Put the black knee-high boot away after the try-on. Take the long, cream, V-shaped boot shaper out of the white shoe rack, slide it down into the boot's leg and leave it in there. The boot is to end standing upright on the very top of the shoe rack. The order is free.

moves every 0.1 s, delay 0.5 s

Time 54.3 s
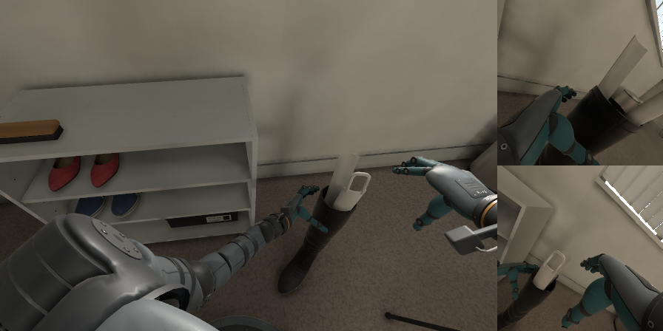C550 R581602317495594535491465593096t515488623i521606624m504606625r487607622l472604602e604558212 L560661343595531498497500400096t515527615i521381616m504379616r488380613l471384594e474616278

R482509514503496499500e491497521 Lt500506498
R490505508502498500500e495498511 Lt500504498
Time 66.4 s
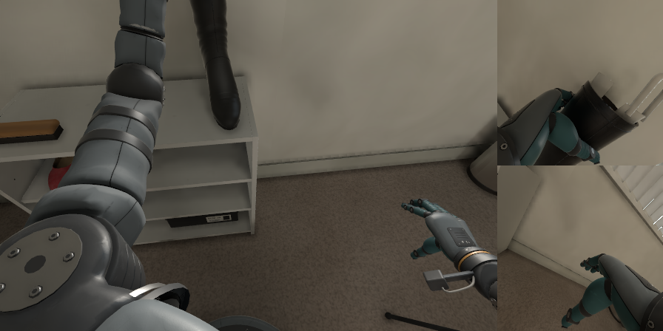C550 R600633312502591541505459591096t515488623i521606624m504606625r488607622l472604602e599577207 L474506420552527581584503445096t517514622i522394624m504395626r488397622l472399604e457549329

L500500499t499509495i500484490m500489493r500491495l499487491
Lt499512492i499480485m500487491r500489493l498483487
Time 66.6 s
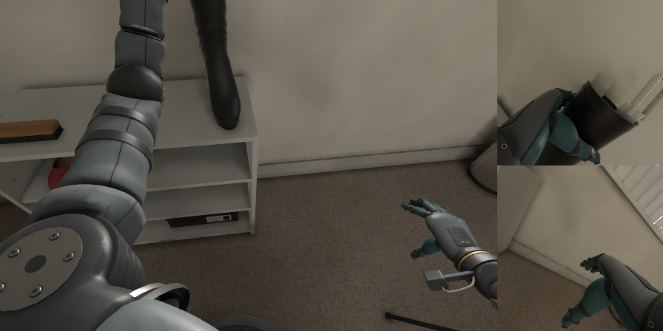C550 R600633312502591541505459591096t515488623i521606624m504606625r488607622l472604602e599577207 L474507420552527581584503445096t517515622i522390623m504393626r488395622l472399604e457549329

Lt498508494i500486489r500491494l499488490
Lt499503497i500495495m500495497r500492494l500495495
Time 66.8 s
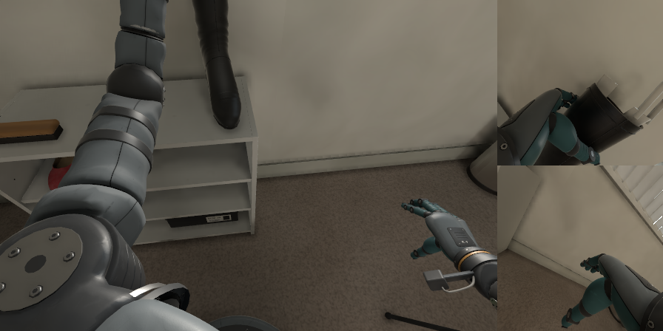C550 R600633312502591541505459591096t515488623i521606624m504606625r488607622l472604602e599577207 L474507420552527581584503445096t516516621i522395624m504393625r488395622l472397603e457549330

Li500502502
Li500505504
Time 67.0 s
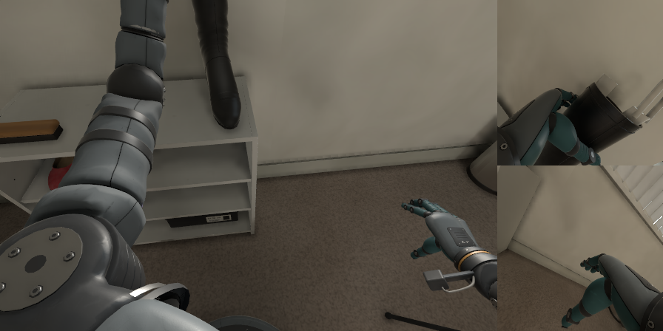C550 R600633312502591541505459591096t515488623i521606624m504606625r488607622l472604602e599577207 L474507420552527581584503445096t517519620i521391623m504389623r488391620l472395602e457549330

hold
L500499497r500499500
